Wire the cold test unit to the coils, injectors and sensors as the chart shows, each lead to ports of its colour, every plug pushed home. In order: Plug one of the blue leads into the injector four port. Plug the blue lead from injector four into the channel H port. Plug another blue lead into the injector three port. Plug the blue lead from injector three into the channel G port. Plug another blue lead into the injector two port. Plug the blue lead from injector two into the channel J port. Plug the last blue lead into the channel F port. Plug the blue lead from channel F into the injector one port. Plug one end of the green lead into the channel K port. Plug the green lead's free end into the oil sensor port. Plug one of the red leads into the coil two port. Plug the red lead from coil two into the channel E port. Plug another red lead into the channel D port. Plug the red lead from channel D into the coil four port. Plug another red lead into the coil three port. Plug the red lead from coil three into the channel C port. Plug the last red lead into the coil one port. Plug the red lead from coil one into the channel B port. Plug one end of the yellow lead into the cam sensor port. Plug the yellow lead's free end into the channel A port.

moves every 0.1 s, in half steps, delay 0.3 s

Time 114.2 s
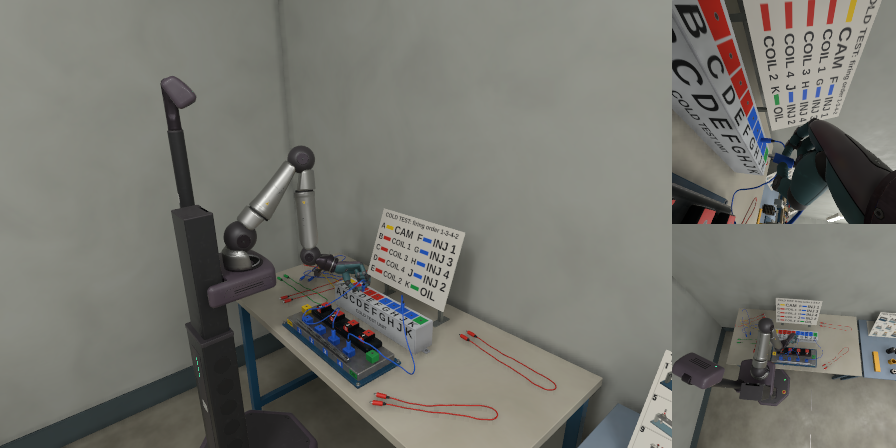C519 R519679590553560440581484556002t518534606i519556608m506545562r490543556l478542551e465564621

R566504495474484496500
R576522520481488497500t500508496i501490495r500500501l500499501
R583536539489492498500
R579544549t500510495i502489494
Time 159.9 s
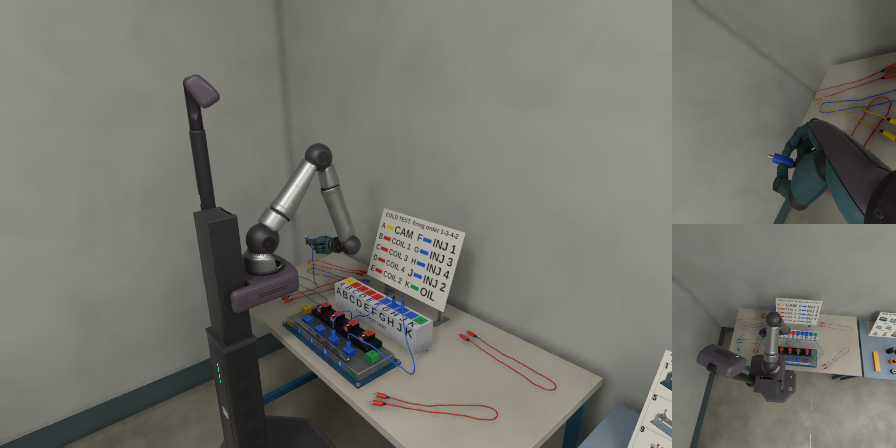C519 R466652652403511523526532591002t517534606i519556609m507545563r490543556l478542551e477557615

R575456479504522445500
R568462478506514439500
R561468477508506437500
R555476474509500436500
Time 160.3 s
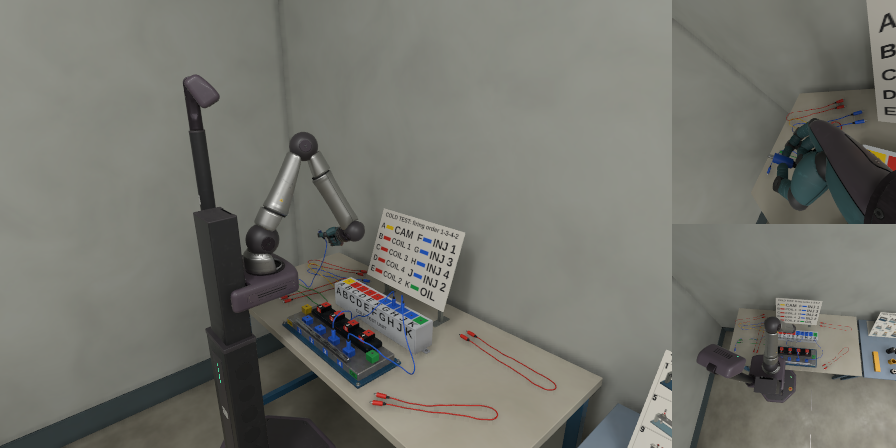C519 R480645648415535540549525583002t517533607i518556609m507546562r490543556l478542551e465547606

R551482473509496433500
R544490472510494431500
R538496470510490431500
R532502470512486430500
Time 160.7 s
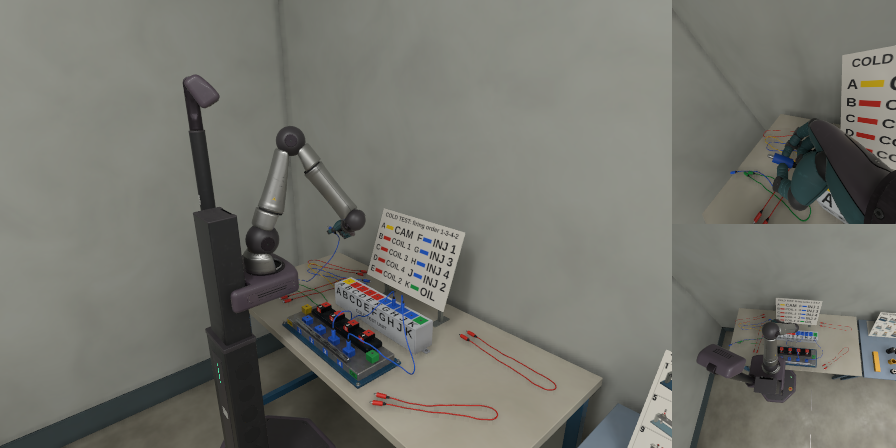C519 R491642645433559545557503582002t517533607i518556609m507546562r490543556l478542551e457543601

R529506467510484429500
R525510466510484429500
R523512465510484429500
R519514463507484429500
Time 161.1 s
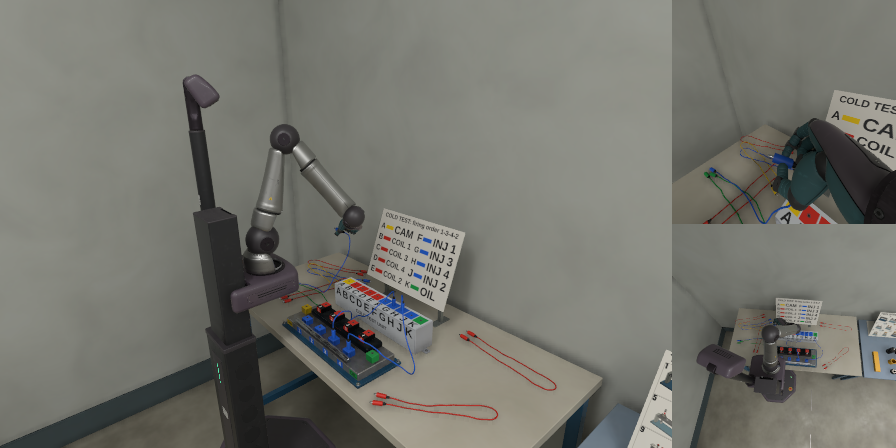C519 R498642641457578546549477584002t517533607i518556609m507546562r490543556l478542551e455542598

R518518462507482429500
R515520462506482427500
R513524461506482427500
R513526461507484426500
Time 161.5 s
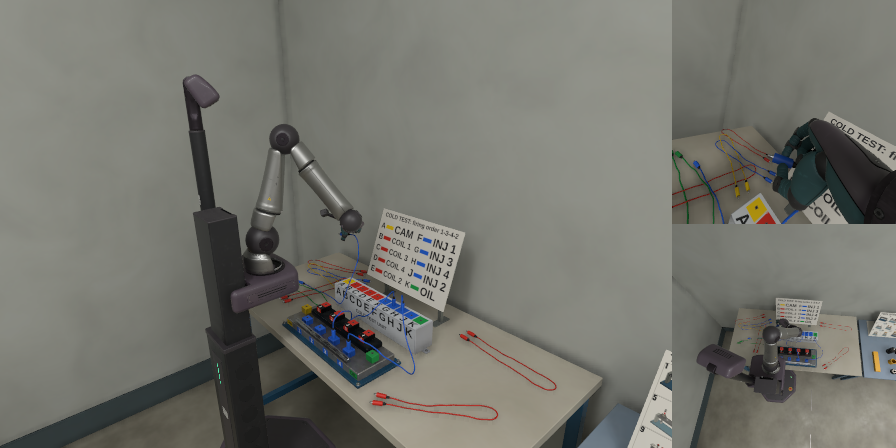C519 R503644635486587547528457586002t517533607i518556609m507546562r490543556l478542551e455542597

R512528460504486426500
R512528460504486426500
R511530461503488425500
R511532461501488423500t499508496m500499501
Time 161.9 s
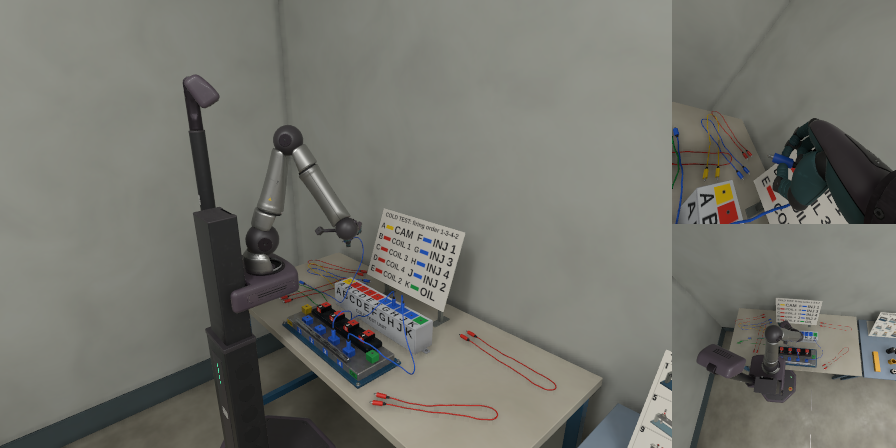C519 R507648629516585551500449586002t518533607i518556609m507546562r490543556l478542551e461544596

R511532461500490425500
R509530463499492429500
R508526467499494438500
R506520476499496451500
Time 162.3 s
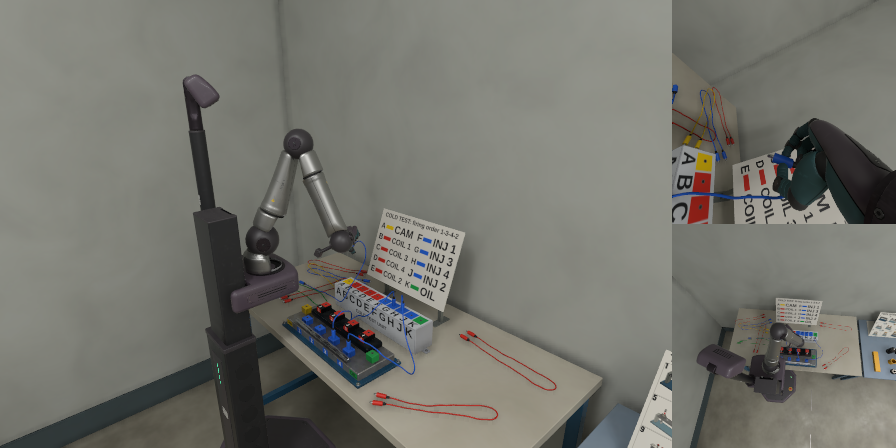C519 R510652623546571554474453584002t517533607i518556609m507545562r490543556l478542551e471548594

R505514483499498465500
R501508490
R500504494
hold
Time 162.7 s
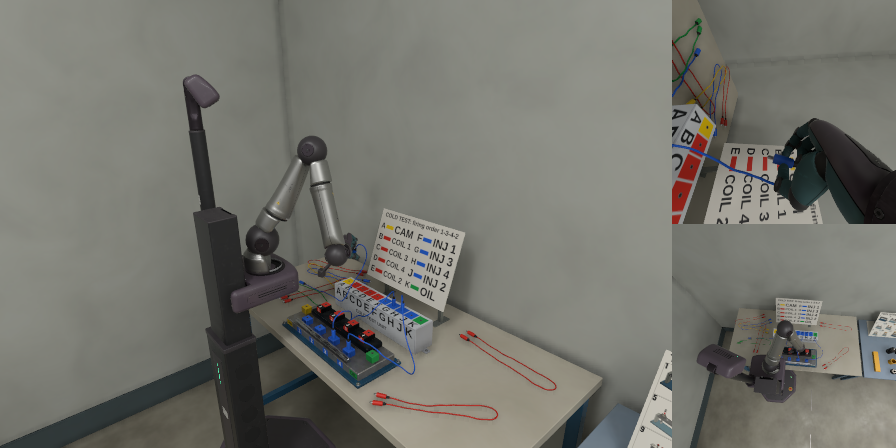C519 R512656619563555555458464583002t516533607i519556609m507545563r490543556l478542551e478552592

hold
hold
hold
hold
